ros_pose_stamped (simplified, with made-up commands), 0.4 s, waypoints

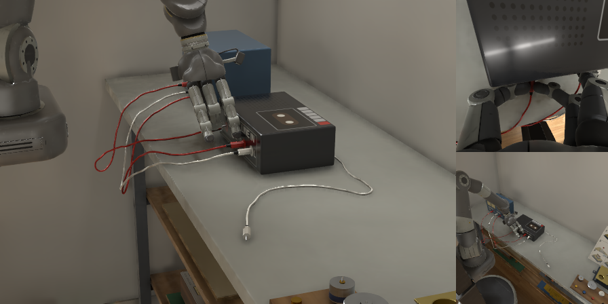R 496 47 36, 13 -26 -96, -16 -96 24, 4, tips 0 -15 158, 30 93 177, 0 12 160, -30 108 170. Base. Camera -21 -1443 571, 32 88 -35, 94 -35 -1
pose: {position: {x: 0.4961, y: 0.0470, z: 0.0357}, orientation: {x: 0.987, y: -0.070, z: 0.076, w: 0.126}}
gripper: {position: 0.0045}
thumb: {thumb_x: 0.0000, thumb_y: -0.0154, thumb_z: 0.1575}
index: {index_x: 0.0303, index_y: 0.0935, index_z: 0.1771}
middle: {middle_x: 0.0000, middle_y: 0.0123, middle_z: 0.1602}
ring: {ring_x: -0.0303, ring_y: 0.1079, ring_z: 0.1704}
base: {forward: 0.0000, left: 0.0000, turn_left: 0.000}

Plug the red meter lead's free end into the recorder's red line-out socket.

pose: {position: {x: 0.4968, y: 0.0464, z: 0.0366}, orientation: {x: 0.987, y: -0.065, z: 0.077, w: 0.127}}
gripper: {position: 0.0127}
thumb: {thumb_x: 0.0000, thumb_y: -0.0203, thumb_z: 0.1576}
index: {index_x: 0.0303, index_y: 0.0936, index_z: 0.1772}
middle: {middle_x: 0.0000, middle_y: 0.0170, middle_z: 0.1598}
ring: {ring_x: -0.0303, ring_y: 0.1074, ring_z: 0.1710}
base: {forward: -0.0001, left: 0.0000, turn_left: 0.000}
